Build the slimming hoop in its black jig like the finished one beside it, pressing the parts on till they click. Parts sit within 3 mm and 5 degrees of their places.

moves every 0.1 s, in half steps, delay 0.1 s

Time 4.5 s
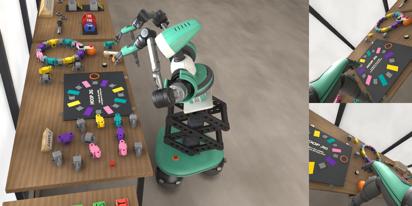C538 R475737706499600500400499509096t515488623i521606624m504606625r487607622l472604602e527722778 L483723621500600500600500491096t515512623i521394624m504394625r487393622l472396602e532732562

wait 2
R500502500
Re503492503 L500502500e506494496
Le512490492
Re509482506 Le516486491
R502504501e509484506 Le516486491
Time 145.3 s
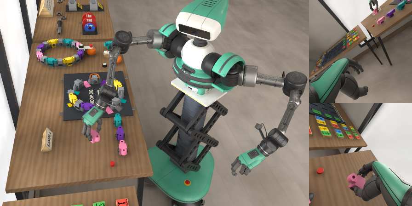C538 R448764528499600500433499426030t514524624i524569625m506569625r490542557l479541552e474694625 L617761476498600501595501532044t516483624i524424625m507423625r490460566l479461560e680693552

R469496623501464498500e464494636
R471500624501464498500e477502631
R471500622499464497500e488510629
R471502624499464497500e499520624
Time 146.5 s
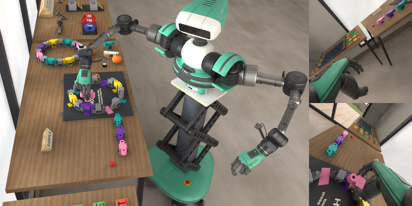C538 R428763605500600499504499400030t514524624i524569625m506569625r490542556l478541551e473700694 L617761477498600501595501532044t516483624i524424625m507423625r490460566l479461560e680693552

R467500622500464500500
R466500624501464498500
R466500624501462498500
R466500624501462498500
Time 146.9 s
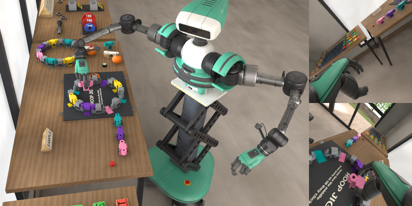C538 R422763631501600499529499404030t514524624i524569625m506569625r490542556l478541551e477702701 L617761477498600501595501532044t516483624i524424625m507423625r490460566l479461560e680693552

R467502622500464500500
R469512617500466500500
R471524607503468499500
R480538574503478499500e477502465
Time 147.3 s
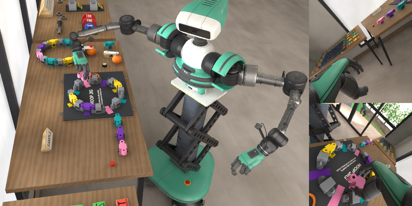C538 R415765659501600499555499416030t514524624i524569625m506569625r490542556l478541551e475704699 L617761477498600501595501532044t516483624i524424625m507423625r490460566l479461560e680693552

R490546537e483508476
R495532513502496501500e492506486
hold
hold
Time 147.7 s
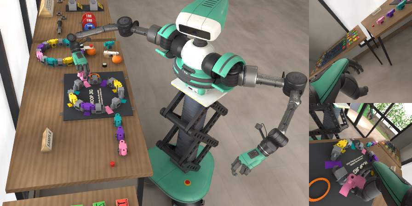C538 R414770663501600499559499419030t515523624i524569625m506569624r490542556l478541551e474704696 L618761476498600501595501532044t516483624i524424625m507423625r490460566l479461560e680694552

hold
hold
hold
hold
R499514504507504494500
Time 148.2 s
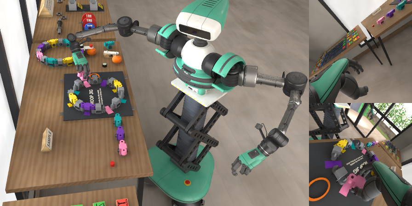C538 R414770663501600499559499419030t515523624i524569625m506569624r490542556l478541551e473704696 L618761477498600501595501532044t516483624i524424625m507423625r490460566l479461560e680694552

R500516504511508489500m500490498r500501500
R502518505512508485500
R504520506511508487500
R502532507508506490500
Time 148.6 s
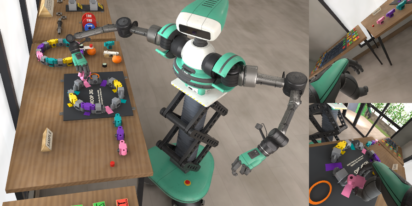C538 R415771663509599505555499416030t515524624i524569625m506569624r490543556l478541551e472704693 L618761476498600501595501532044t516483624i524424625m507423625r490460566l479461560e680694552

R498544506
R496550505
R494554509
R490552509
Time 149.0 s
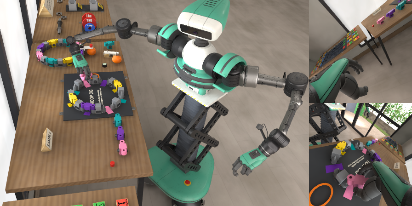C538 R416774664510599506554499416032t517524624i525570625m507571625r490543556l478541551e471706691 L619761476498600501595502532044t516483624i524424625m507423625r490460566l479461560e680694552

R491526501t501523494i498488497m499487496
Rt499521494i498489497m499487497
hold
hold
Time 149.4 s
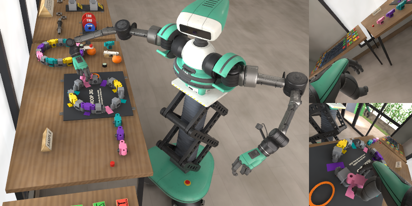C538 R416777664511599506554499416032t518524624i525570625m507571625r490543556l478541551e471707690 L618761477498600501595502532044t516483624i524424625m507423625r490460566l479461560e680694552

R495518502
R497512503
R497504503
R497496503
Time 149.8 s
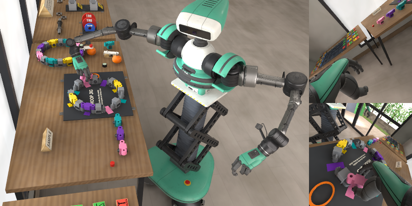C538 R416776664511599506554499416032t518524624i524570625m507571625r490543556l478541551e471707691 L618761477498600501595501532044t516483624i524424625m507423625r490460566l479461560e680694552

R497490501500500500500
R497486501
R500488500t500522494i498488497m499487496
hold
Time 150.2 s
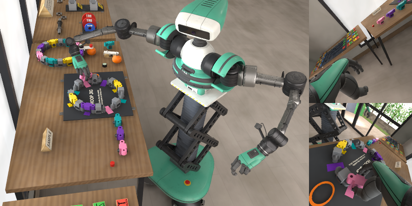C538 R415774664511599506554499416031t517524624i524570625m506571625r490543556l478541551e472706692 L617761477498600501595501532044t516483624i524424625m507423625r490460566l479461560e680694552

hold
hold
hold
R500498500
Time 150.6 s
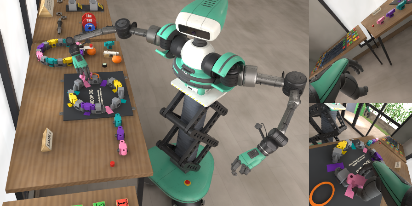C538 R415774664511599506554499416031t517523624i524569625m505570625r490543556l478541551e472706692 L617761477498600501595501532044t516483624i524424625m507423625r490460566l479461560e680694552

R500498500
hold
hold
R500482500
R500462500
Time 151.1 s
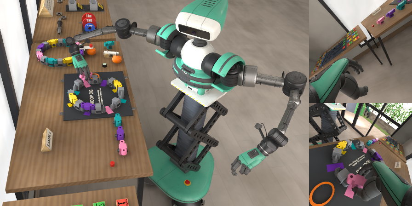C538 R415774664511599506554499416031t517523624i524569625m505570625r490543556l478541551e472706692 L617761477498600501595501532044t516483624i524424625m507423625r490460566l479461560e680694552

R502440501
R502430501
R500436500
R500454500
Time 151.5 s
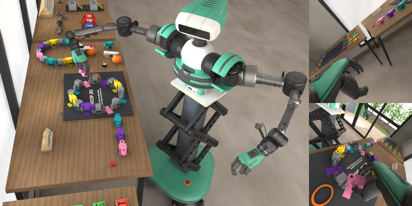C538 R415761664511599506554499416031t517523624i524569625m505570625r490543556l478541551e473702696 L617761477498600501595501532044t516483624i524424625m507423625r490460566l479461560e680694552

R500476500501500498500
hold
hold
hold
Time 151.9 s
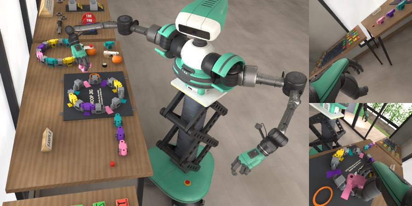C538 R415757664512599506554499416031t517523624i524569625m505570625r490543556l478541551e473702696 L617761477498600501595501532044t516483624i524424625m507423625r490460566l479461560e680694552

B500499501
B498494509
B496484523
B494472538
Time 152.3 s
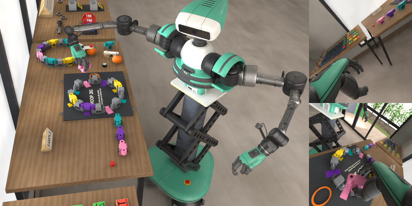C538 R414757662512599507555499417031t517523624i524569625m505570625r490543556l478541551e472702695 L619761478498600501594501533044t516483624i524424625m507423625r490460566l479461560e680694554

B492463548
B491458554
B491458555
B492463550
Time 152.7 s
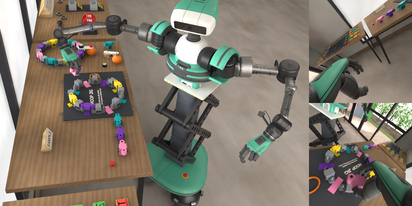C538 R402757652511599508566499425031t517523624i524569625m505570625r490543556l478541551e457702693 L631760499498600501589501546044t516483624i524424625m507423625r490460566l479461560e682694580

B494472539
B497482524
R504496495 B499493510
hold
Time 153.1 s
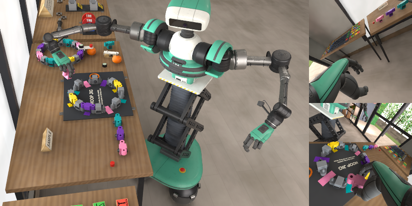C538 R394757643510599509574499432031t517523624i524569625m505570625r490543556l478541551e443702688 L638760514498600500583501555044t516483624i524424625m507423625r490460566l479461560e680694603

hold
hold
hold
hold
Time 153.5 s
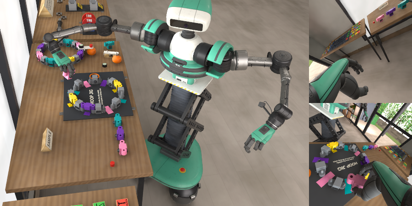C538 R395757642510599509574499432031t517523624i524569625m505570625r490543556l478541551e443702688 L639761513498600501583501555044t516483624i524424625m507423625r490460566l479461560e680694603

hold
hold
hold
Rt501523494m500487495
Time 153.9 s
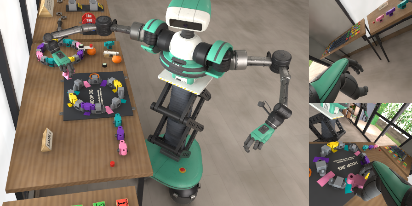C538 R395757643510599509574499432031t517523624i524569625m505570625r490543556l478541551e443702688 L638761514498600501583501555044t516483624i524424625m507423625r490460566l479461560e680694603

hold
R510504513501504496500
R525508529502510490500
R543516554502518484500
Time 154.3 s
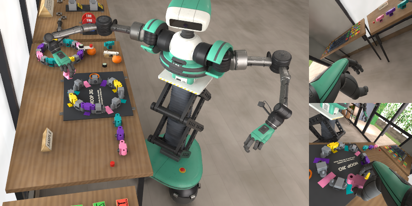C538 R397758644512599510572498431031t517523624i524569625m506570625r490543556l478541551e443702689 L638761514498600501583501555044t516483624i524424625m507423625r490460566l479461560e680694603

R560522573502526477500
R565536581501530475500
R562548578501528475500
R545556556501520481500
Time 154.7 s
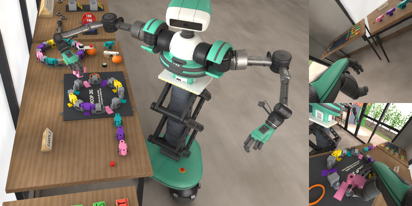C538 R411765661531595507555488417031t517523624i524569625m506570625r490543556l478541551e452705709 L638761514498600501583501555044t516483624i524424625m507423625r490460566l479461560e680694603

R522554526500510489500
R508538507
R502516501
hold
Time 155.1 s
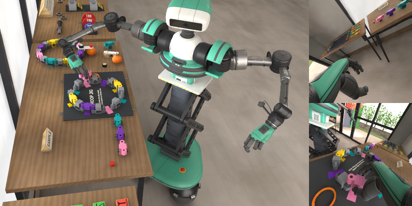C538 R414773665536593505551485415031t517523624i524569625m506570625r490543556l478541551e453705711 L638761514498600501583501555044t516483624i524424625m507423625r490460566l479461560e680694603

hold
hold
hold
hold
R501502496502500501500
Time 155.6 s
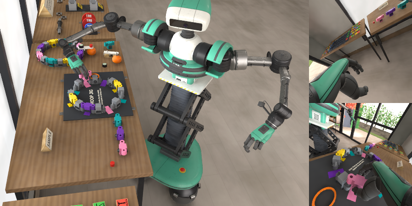C538 R414773665536593505551485415031t517523624i524569625m506570625r490543556l478541551e453705711 L638761514498600501583501555044t516483624i524424625m507423625r490460566l479461560e680694603

R504506495
R503512497502500501500
R501516498
R500520500
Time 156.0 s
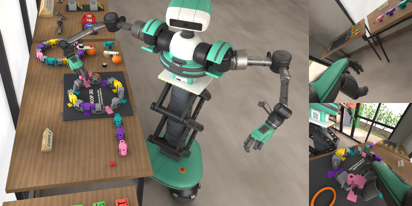C538 R415775664535593506551487415031t517523624i524569625m506570625r490543556l478541551e453705710 L638761514498600501583501555044t516483624i524424625m507423625r490460566l479461560e680694603

R500520500
R500512500
hold
hold
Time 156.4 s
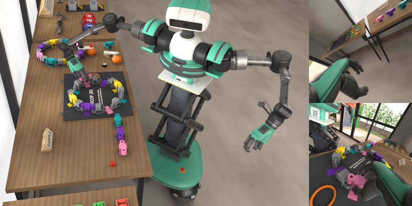C538 R414778664535593506551487415031t517523624i524569625m506570625r490543556l478541551e452705709 L638761514498600501583501555044t516483624i524424625m507423625r490460566l479461560e680694603

R500508500t502528492i498487497m500485495
R500516500t503534488i498484496m500482493
R501520503t503535487i498483495
R505520504
R509520506
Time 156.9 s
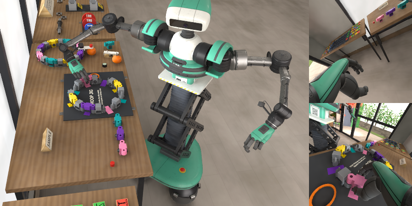C538 R415781664535593506551487415031t518524624i523569626m506570625r490543556l478541551e451706708 L638761514498600501583501555044t516483624i524424625m507423625r490460566l479461560e680694603

R512524509
R515532512t501535487i498483495
R516540515
R516540515
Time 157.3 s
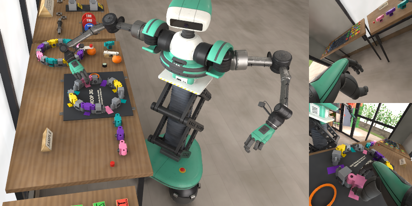C538 R415782664535594505551486415031t517523624i523568625m506570623r490543556l478541551e451706708 L639761513498600501583501555044t516483624i524424625m507423625r490460566l479461560e680694603

hold
hold
hold
R506520507503500499500
R500504500500500500500t501527492i499487497m500487497
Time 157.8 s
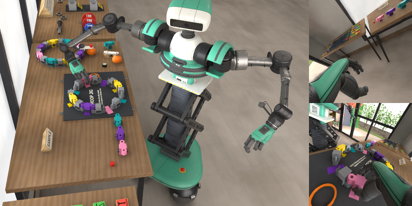C538 R415782664534594505550486415031t516523624i523568625m506570623r490543556l478541551e451706708 L639761513498600501583501555044t516483624i524424625m507423625r490460566l479461560e680694603

R500502500t500509498i500496499m500495499
R502502501t500499500i499500500m500500499
Rt500498500i499501500m500501499
Rt500498500i500501500m500502499
